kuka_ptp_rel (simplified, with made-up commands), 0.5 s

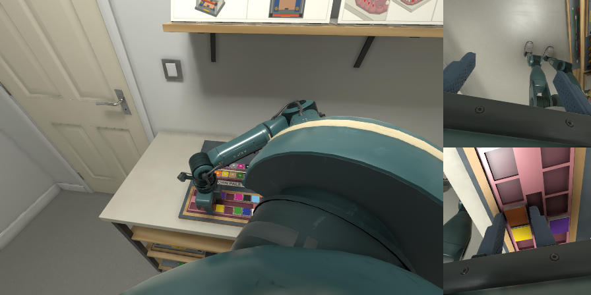R joints 52 68 -86 122 -117 76 27, 305 -288 36, -8 -5 -100, 50 -87 0, 35. L joints -5 120 15 118 121 -83 32, 347 350 357, 0 0 -100, 0 -100 0, 110. Torso joints 494. Base. Head -52 41. Camera 81 -66 589, 47 -59 -66, -78 -62 0

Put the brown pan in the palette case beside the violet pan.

R: PTP_REL {A1 1.35, A2 6.44, A3 2.39, A4 -0.27, A5 4.63, A6 -0.76, A7 -5.72}
